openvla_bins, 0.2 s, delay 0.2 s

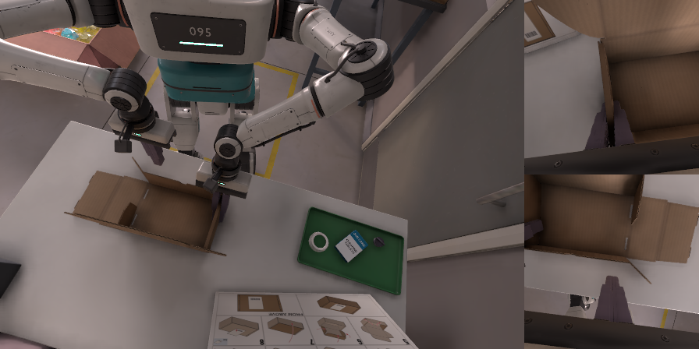R -284 -41 707, -12 45 89, -96 -27 0, 0. L -124 117 732, -21 73 65, -97 -26 -2, 9. Base. Camera 1548, 12 -40 -91

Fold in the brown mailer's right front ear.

105 129 126 128 128 128 9 128 128 128 128 128 128 1 128 128 128
